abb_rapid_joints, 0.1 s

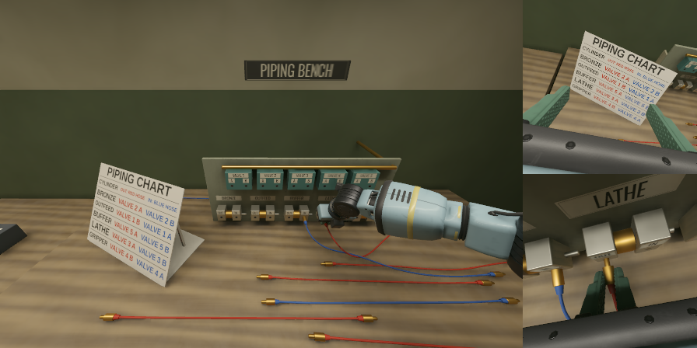R joints 108 38 -105 82 66 -55 57, 658 -246 919, 49 0 -87, -1 -100 -1, 15. L joints 82 129 -45 123 121 -41 -5, 360 515 1251, 83 -9 -55, -11 -99 0, 110. Torso joints 461. Base. Camera 170 0 1404, 87 0 -49, 0 -100 0
T_ROB_R: MoveAbsJ [108.4,37.7,-105.3,82.5,66.2,-54.8,56.7], vmax, fine, tool0;
T_ROB_R: g_MoveTo 14.6;
T_ROB_L: MoveAbsJ [81.6,129.1,-45.1,123.4,120.5,-41.3,-4.6], vmax, fine, tool0;
T_ROB_L: g_MoveTo 110.0;
Set_torso [460.9];
Set_base [0.0,0.0,0.0];

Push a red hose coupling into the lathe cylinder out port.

T_ROB_R: MoveAbsJ [108.1,36.9,-105.1,80.9,66.8,-54.6,55.7], vmax, fine, tool0;
T_ROB_R: g_MoveTo 0.0;
T_ROB_L: MoveAbsJ [81.4,129.0,-45.0,123.4,120.4,-41.3,-4.5], vmax, fine, tool0;
